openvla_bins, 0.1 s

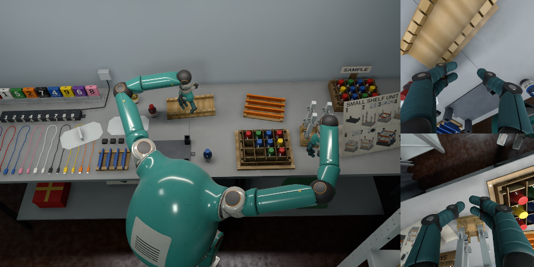R 535 92 1605, 5 57 82, -96 -20 20, 8, tips 0 -13 145, 12 11 146, -12 12 146. L -64 -132 1837, 5 57 82, 70 57 -44, 36, tips 0 27 146, 12 -26 147, -12 -26 147. Base. Camera 1551, -5 -57 -82

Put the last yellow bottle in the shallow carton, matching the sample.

128 128 128 128 128 128 16 128 128 128 128 128 128 128 128 128 110 122 134 128 128 128 73 128 128 128 128 128 128 128 128 128 128 128 128
